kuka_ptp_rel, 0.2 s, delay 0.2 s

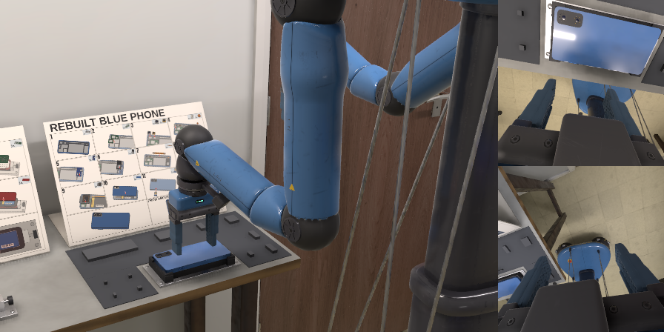R joints -15 42 72 0 -114 15, 634 -67 255, 0 0 -100, 0 -100 0, 94. L joints 21 -12 117 0 -105 -11, 341 317 95, 0 0 -100, 17 -98 0, 70. Torso joints 830. Base. Camera -828 669 764, 86 -35 -37, -36 -93 3

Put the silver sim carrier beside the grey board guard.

END
